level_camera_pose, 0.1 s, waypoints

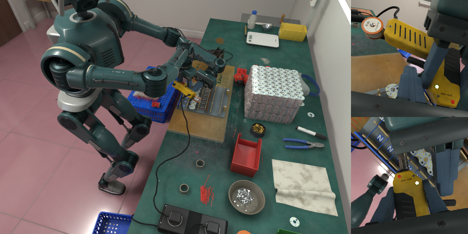R 56 771 932, 4 100 3, 71 -1 -71, 46. L 93 771 891, -69 25 -68, -71 0 71, 0. Base. Camera 868, 1 73 68, 100 -1 0
R514693483504600503571499429046 L523693473431525432429500571000 B500500500

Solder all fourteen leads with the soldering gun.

R514692483504600502571498429037 L523692473432526432429500571004
